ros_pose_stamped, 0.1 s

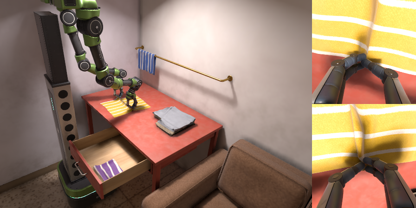R 430 -112 819, 12 1 -99, 99 -1 12, 0, tips 0 -6 142, 12 6 144, -12 9 145. L 426 132 820, 12 1 -99, -99 -4 -13, 0, tips 0 1 140, 12 -3 143, -12 -3 144. Base. Camera -394 -1556 1747, 53 70 -47, 81 -58 4
right_pose: {position: {x: 0.4303, y: -0.1116, z: 0.8192}, orientation: {x: 0.710, y: 0.701, z: 0.047, w: 0.038}}
right_gripper: {position: 0.0000}
right_thumb: {thumb_x: 0.0000, thumb_y: -0.0061, thumb_z: 0.1423}
right_index: {index_x: 0.0115, index_y: 0.0063, index_z: 0.1445}
right_middle: {middle_x: -0.0115, middle_y: 0.0087, middle_z: 0.1450}
left_pose: {position: {x: 0.4256, y: 0.1324, z: 0.8196}, orientation: {x: -0.721, y: 0.690, z: -0.041, w: 0.047}}
left_gripper: {position: 0.0000}
left_thumb: {thumb_x: 0.0000, thumb_y: 0.0014, thumb_z: 0.1402}
left_index: {index_x: 0.0115, index_y: -0.0032, index_z: 0.1433}
left_middle: {middle_x: -0.0115, middle_y: -0.0028, middle_z: 0.1435}
base: {forward: 0.0000, left: 0.0000, turn_left: 0.000}

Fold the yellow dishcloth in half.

right_pose: {position: {x: 0.4331, y: -0.1115, z: 0.8428}, orientation: {x: 0.707, y: 0.698, z: 0.088, w: 0.070}}
right_thumb: {thumb_x: 0.0000, thumb_y: 0.0099, thumb_z: 0.1336}
right_index: {index_x: 0.0115, index_y: -0.0060, index_z: 0.1382}
right_middle: {middle_x: -0.0115, middle_y: -0.0059, middle_z: 0.1387}
left_pose: {position: {x: 0.4283, y: 0.1324, z: 0.8432}, orientation: {x: -0.718, y: 0.687, z: -0.074, w: 0.081}}
left_thumb: {thumb_x: 0.0000, thumb_y: -0.0097, thumb_z: 0.1337}
left_index: {index_x: 0.0115, index_y: 0.0069, index_z: 0.1384}
left_middle: {middle_x: -0.0115, middle_y: 0.0081, middle_z: 0.1383}
base: {forward: 0.0001, left: -0.0001, turn_left: 0.000}
